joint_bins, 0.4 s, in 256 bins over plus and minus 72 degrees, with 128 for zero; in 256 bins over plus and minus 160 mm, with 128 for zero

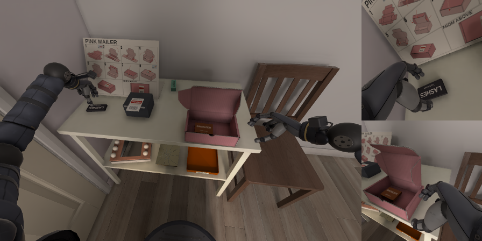R joints 14 74 -18 121 84 -38 36, 483 -235 864, 4 63 -78, 99 10 13, 55, tips 15 12 124, 24 82 125, 6 82 125, -10 40 66, -22 39 60. L joints 52 54 -32 71 48 -72 20, 644 509 826, -2 0 -100, -95 -31 2, 63, tips 15 -7 125, 24 -85 126, 6 -86 125, -10 -40 66, -22 -39 60. Torso joints 561. Base. Head 6 47. Camera 130 8 1272, 68 7 -73, 10 -99 0

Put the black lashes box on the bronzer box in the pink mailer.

128 128 128 128 128 128 128 146 128 128 128 128 128 128 128 128 128 128 128 128 128 128 128 123 128 129 120 137 139 108 149 128 125 128 128 130 128 128 131 128 128 128 128 128 128 128 128 128 128 128 128 128
